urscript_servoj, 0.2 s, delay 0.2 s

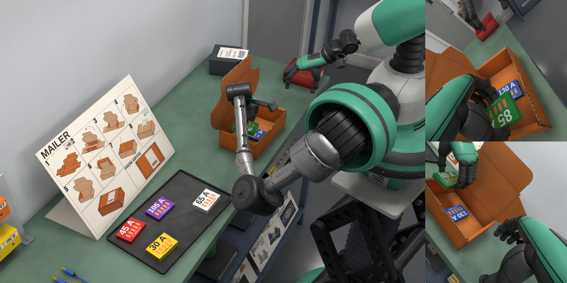R joints 63 82 -83 125 63 -31 17, 422 -212 1023, 12 10 -99, 81 57 15, 71, tips 15 4 125, 21 90 126, 4 90 125, -13 90 122, -28 91 108. L joints 29 24 -37 105 49 -76 -27, 447 29 985, 9 5 -99, -36 93 2, 46, tips 15 -15 124, 21 -76 125, 4 -76 125, -13 -76 121, -27 -72 109. Torso joints 391. Base. Camera -398 1046 2043, 53 -54 -65, -72 -70 -1
servoj([1.1027, 1.4275, -1.4401, 2.1804, 1.1017, -0.5448, 0.3050]) # right
rq_move(67) # right
set_thumb([0.015, 0.004, 0.125]) # right
set_index([0.021, 0.090, 0.126]) # right
set_middle([0.004, 0.090, 0.125]) # right
set_ring([-0.013, 0.090, 0.122]) # right
set_little([-0.028, 0.091, 0.108]) # right
servoj([0.5061, 0.4177, -0.6490, 1.8296, 0.8476, -1.3299, -0.4778]) # left
rq_move(132) # left
set_thumb([0.015, -0.015, 0.124]) # left
set_index([0.021, -0.076, 0.125]) # left
set_middle([0.004, -0.076, 0.125]) # left
set_ring([-0.013, -0.076, 0.121]) # left
set_little([-0.027, -0.072, 0.109]) # left
set_torso([0.391])
set_base([0.000, 0.000, 0.0000])

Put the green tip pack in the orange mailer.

servoj([1.1027, 1.4271, -1.4396, 2.1839, 1.0961, -0.5468, 0.3113]) # right
set_middle([0.004, 0.090, 0.126]) # right
set_little([-0.028, 0.091, 0.109]) # right
servoj([0.6182, 0.2462, -0.7526, 1.5680, 0.8666, -1.2609, -0.6301]) # left
rq_move(170) # left
set_thumb([0.016, -0.041, 0.118]) # left
set_index([0.021, -0.061, 0.122]) # left
set_middle([0.004, -0.068, 0.123]) # left
set_ring([-0.012, -0.073, 0.122]) # left
set_base([0.000, 0.000, -0.0001])
